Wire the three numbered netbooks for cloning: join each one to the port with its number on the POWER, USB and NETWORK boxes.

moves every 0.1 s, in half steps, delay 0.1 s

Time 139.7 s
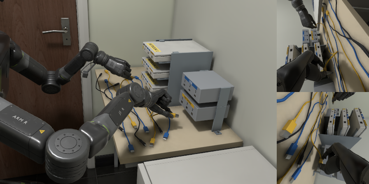C527 R534627453578563504500493600003t512533625i516557626m507545563r490543556l478542551e462598358 L492624522565562544440506580002t511465625i516442627m506455563r490457556l478458551e392641542

R507490477502460501500e495464474 L500496409497544501500t507479493i504522492m500500499l500500499
R514490482500462500500e497496490 L505496414497540501500t507478492i504523491
R520492489500464500500t506520494i503482493m500500499e503520510 L518496419498534499500t507480493i504522492
R522498498500462500500t505514496i502488496 L536496428500532500500t505486496i501516495
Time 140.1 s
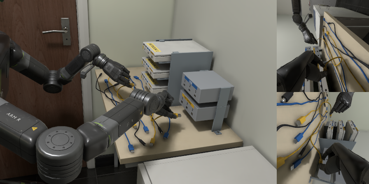C527 R537625450574563524474493596003t512533625i516557626m507545563r490543556l478542551e461595355 L494623504574563524464507593001t513465625i520442627m507455562r490457556l478458551e397640540

R526498506502470501500t505512497i502490497 L548494452500524500500t505487496i498514495
R530500510502482501500 L550498484500514500500t506486496i497515494
R530498512 L542500504t506484495i501517494
R520498508 L526498511498502499500t505486496i502513496
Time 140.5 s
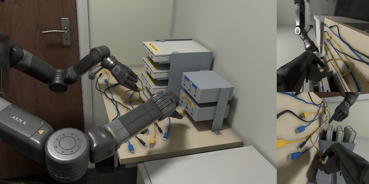C527 R543625451569563535461492592004t515533625i516558626m507545562r490543556l478542551e464599363 L504623498576563515475506597003t515466625i516442627m507455562r490457556l478458550e405636538

R509496504 L510498506t503486496
L503496503t502486496
L500498500t501486496
R499498502
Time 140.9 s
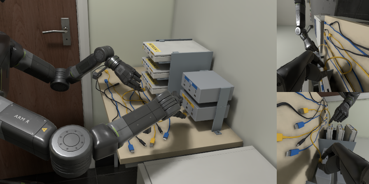C527 R545625452569563535461492592004t515533625i516558626m507545562r490543556l478542551e464599364 L506623498576563515476507597003t515466625i516442627m507455562r490457556l478458550e406635538

hold
hold
Rt501512496
hold
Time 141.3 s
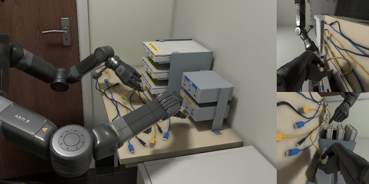C527 R545625452569563535461492592004t515533625i516558626m507545562r490543556l478542551e464599364 L506623498576563515476507597003t515466625i516441627m507455562r490457556l478458550e406635538

hold
L497498501
R497496503 L498500504
Lt501486496
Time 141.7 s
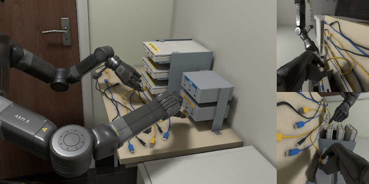C527 R545625452569563535461492592004t514533625i516558626m507545562r490543556l478542551e464599364 L506623498576563515476507597003t515466625i516441627m507455562r490457556l478458550e406635538

hold
hold
hold
hold
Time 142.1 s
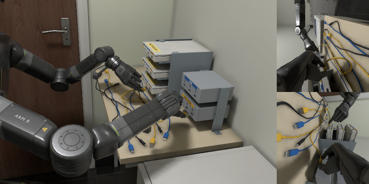C527 R545625452569563535461492592004t514533625i516558626m507545562r490543556l478542551e464599364 L506624499576563515476507597003t514466625i516441627m507455562r490457556l478458550e406635538

Re499516508
Re496534516
Re494546521
Re492548525
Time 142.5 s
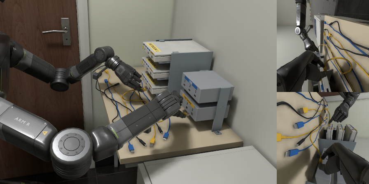C527 R545625452569563535461492592004t514533625i516558626m507545562r490543556l478542551e464604366 L506623499576563515476507597003t514466625i516441627m507455562r490457556l478458550e405635538

Re492548529
Re491546533
Re491544537 Lt501487496i502514495
R497498501499500497500e490544541
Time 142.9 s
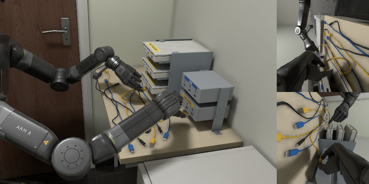C527 R545625452569563535461492592004t514533625i516558626m507545562r490543556l478542551e462614372 L506623499576563515476507597003t513466625i516442627m507455562r490457556l478458550e406635538

Re490542546
Re490538550
R498496499500500500500e491534555
Re490530556
